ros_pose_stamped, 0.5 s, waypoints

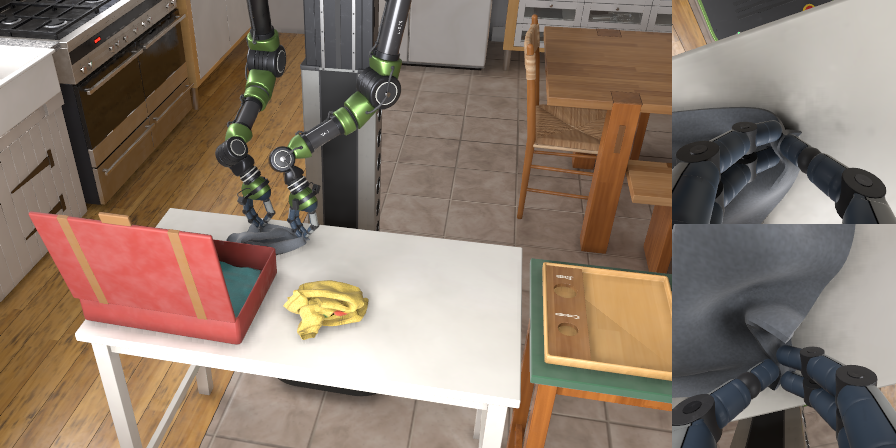R 309 -167 24, 1 1 -100, -18 -98 -1, 0, tips 0 -13 145, 12 3 146, -12 4 146. L 339 -16 25, 1 0 -100, 37 93 0, 0, tips 0 5 145, 12 -10 146, -12 -10 147. Base. Camera 2012 488 1232, -81 -20 -56, -23 97 -1
right_pose: {position: {x: 0.3088, y: -0.1667, z: 0.0244}, orientation: {x: -0.996, y: 0.090, z: -0.002, w: 0.003}}
right_gripper: {position: 0.0000}
right_thumb: {thumb_x: 0.0000, thumb_y: -0.0126, thumb_z: 0.1450}
right_index: {index_x: 0.0115, index_y: 0.0031, index_z: 0.1462}
right_middle: {middle_x: -0.0115, middle_y: 0.0037, middle_z: 0.1461}
left_pose: {position: {x: 0.3386, y: -0.0159, z: 0.0248}, orientation: {x: 0.187, y: 0.982, z: 0.000, w: 0.004}}
left_gripper: {position: 0.0000}
left_thumb: {thumb_x: 0.0000, thumb_y: 0.0054, thumb_z: 0.1451}
left_index: {index_x: 0.0115, index_y: -0.0102, index_z: 0.1458}
left_middle: {middle_x: -0.0115, middle_y: -0.0096, middle_z: 0.1466}
base: {forward: 0.0000, left: 0.0000, turn_left: 0.000}

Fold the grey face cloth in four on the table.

right_pose: {position: {x: 0.3148, y: -0.1627, z: 0.0857}, orientation: {x: -0.996, y: 0.083, z: -0.038, w: 0.001}}
right_thumb: {thumb_x: 0.0000, thumb_y: 0.0177, thumb_z: 0.1270}
right_index: {index_x: 0.0115, index_y: -0.0201, index_z: 0.1330}
right_middle: {middle_x: -0.0115, middle_y: -0.0189, middle_z: 0.1330}
left_pose: {position: {x: 0.3356, y: -0.0013, z: 0.0846}, orientation: {x: 0.167, y: 0.985, z: 0.009, w: 0.035}}
left_thumb: {thumb_x: 0.0000, thumb_y: -0.0243, thumb_z: 0.1255}
left_index: {index_x: 0.0115, index_y: 0.0122, index_z: 0.1346}
left_middle: {middle_x: -0.0115, middle_y: 0.0157, middle_z: 0.1338}
base: {forward: -0.0001, left: 0.0001, turn_left: 0.000}
